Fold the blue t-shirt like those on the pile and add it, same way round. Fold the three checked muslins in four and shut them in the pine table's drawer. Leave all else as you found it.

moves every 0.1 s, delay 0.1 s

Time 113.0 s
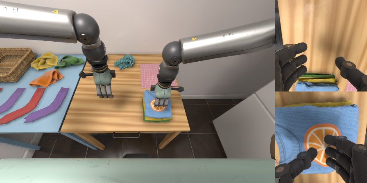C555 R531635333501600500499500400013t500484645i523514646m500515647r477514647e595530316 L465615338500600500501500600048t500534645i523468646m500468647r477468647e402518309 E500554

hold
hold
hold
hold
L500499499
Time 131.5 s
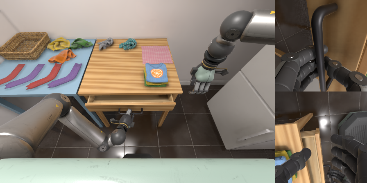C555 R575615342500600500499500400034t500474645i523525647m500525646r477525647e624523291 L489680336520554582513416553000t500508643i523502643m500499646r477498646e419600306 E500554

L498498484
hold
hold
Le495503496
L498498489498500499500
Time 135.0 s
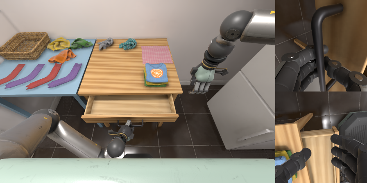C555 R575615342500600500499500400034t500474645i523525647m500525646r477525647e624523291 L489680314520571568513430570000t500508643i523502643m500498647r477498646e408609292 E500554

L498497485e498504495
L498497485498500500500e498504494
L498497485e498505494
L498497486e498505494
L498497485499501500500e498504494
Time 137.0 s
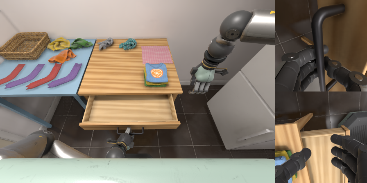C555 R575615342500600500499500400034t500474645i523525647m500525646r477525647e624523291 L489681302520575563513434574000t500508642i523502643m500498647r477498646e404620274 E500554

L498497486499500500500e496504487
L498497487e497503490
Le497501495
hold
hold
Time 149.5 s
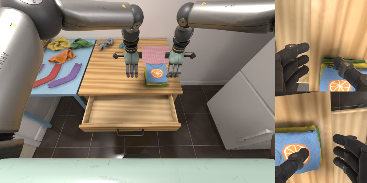C555 R551619375500600500500500400042t500470645i523529647m500529646r477529647e591525315 L494619375500600500500500600042t500530645i523471646m500471647r477471647e445525322 E500554

hold
hold
L498500499
hold
hold
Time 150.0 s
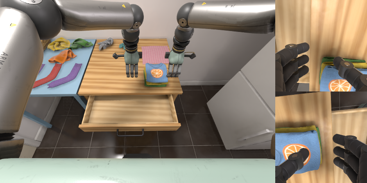C555 R551619375500600500500500400042t500470645i523529647m500529646r477529647e591525316 L494619375500600500500500600042t500530645i523471646m500471647r477471647e445525322 E500554

hold
B501500500
B506499500
R499499499 B513497500
B520495500
B527493501
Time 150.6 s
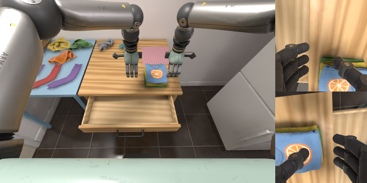C555 R551618376500600501500501400042t500470645i523529647m500529646r477529647e591525317 L494618375500600500500500600042t500530645i523471646m500471647r477471647e445525324 E500554

B533491501
B537490500
B540490500
B545489500
B548488501
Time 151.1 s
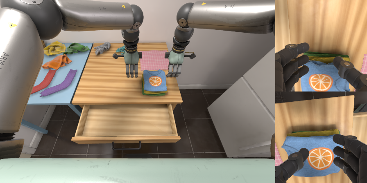C555 R551619375500600500500500400042t500470645i523529647m500529646r477529647e591525316 L494619375500600500500500600042t500530645i523471646m500471647r477471647e445525322 E500554

B549488501
B549488501
L499499498 B550487500
B549488500
B547488501
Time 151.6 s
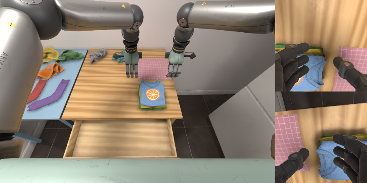C555 R551619375500600500500500400042t500470645i523529647m500529646r477529647e591525315 L494619375500600500500500600042t500530645i523471646m500471647r477471647e445525322 E500554

B543489501
B540490500
B535492500
B530493501
B524494501
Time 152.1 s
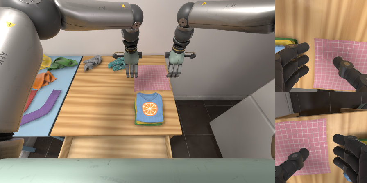C555 R551619374500600500500500400042t500470645i523529647m500529646r477529647e591524315 L494619374500600500500500600042t500530645i523471646m500471647r477471647e444525322 E500554

B518495500
B511497500
B505498500
hold
hold
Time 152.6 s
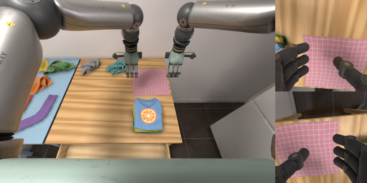C555 R551619374500600500500500400042t500470645i523529647m500529646r477529647e591524315 L494619374500600500500500600042t500530645i523471646m500471647r477471647e444525321 E500554

hold
hold
hold
hold
hold
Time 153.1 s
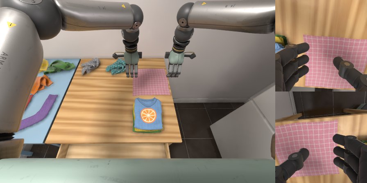C555 R551619375500600500500500400042t500470645i523529647m500529646r477529647e591525316 L494619375500600500500500600042t500530645i523471646m500471647r477471647e444525322 E500554

hold
R500508505 L501508504
R501518511 L502518510
R501522514500499500500 L503522513500499500500
R501521514 L503520513
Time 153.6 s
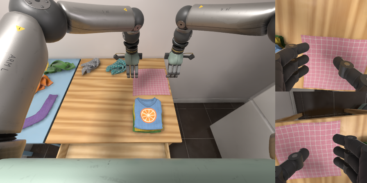C555 R552622378500600500500500400042t500470645i523529647m500529646r477529647e589527318 L495623378500600500500500600042t500530645i523471646m500471647r477471647e447528323 E500554

R500520512 L503519511
R501519512 L503519510
R501519513 L503520510
R501520513500499500500 L503521511501499500500
R500521513 L503521512
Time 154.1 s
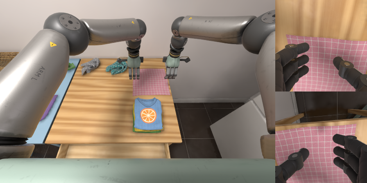C555 R552633385500600500501500400042t500470645i523529647m500529646r477529647e582536321 L497633384500600500499500600042t500530645i523471646m500471647r477471647e457539324 E500554

R500520513 L503521511
R501521508 L502521507
R500522503 L501522503
R500524500e488525502 L499523499
R499522499e489524502 L499522497
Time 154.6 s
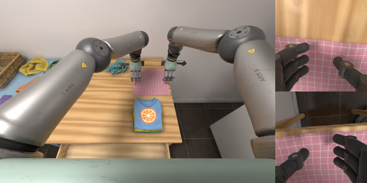C555 R553647392499600500502500400042t500470645i523529647m500529646r477529647e573546324 L498647390500600500498500600042t500530645i523471646m500471647r477471647e470553321 E500554

R499514498 L498514497
hold
hold
hold
hold
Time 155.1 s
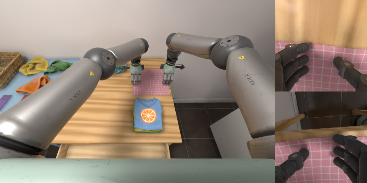C555 R553653392500600500502500400042t500470645i523529647m500529646r477529647e572552324 L499653390500600500498500600042t500530645i523471646m500471647r477471647e472559320 E500554

hold
L498498496
L498498495
hold
hold
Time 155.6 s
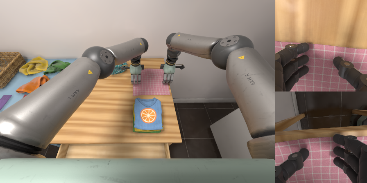C555 R553653392500600500502500400042t500470645i523529647m500529646r477529647e572552324 L499653390500600500498500600042t500530645i523471646m500471647r477471647e471558320 E500554

L498499497
R500500498 L498500497
R499502498 L498502497
R499503498 L498503497
R500502498 L499502497
R500501498 L499502497
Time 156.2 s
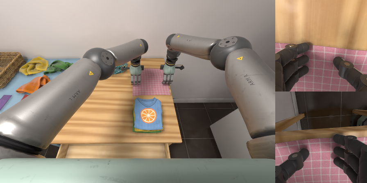C555 R553654392500600500502500400042t500470645i523529647m500529646r477529647e571553324 L498654390500600500498500600042t500530645i523471646m500471647r477471647e471559320 E500554

R500502498 L499502497
R499502498 L498502497
R499503498 L498502497
Rt500499500 L498503497
hold
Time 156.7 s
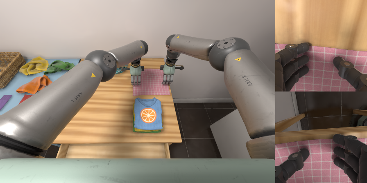C555 R553655393499600500502500400042t500470645i523529647m500529646r477529646e571553325 L499656391500600500498500600041t500530645i523471646m500471646r477471647e472560320 E500554

L498503497500499500500
hold
hold
Rt500502500i500497499m500497500r500497500 Lt500496499i500502500m500503500r500503500
Rt500504500i500495500m500496500r500495500 L498503497500500500500t500494499i500504500m500504500r500505500
Ri500495500 Lt500495500
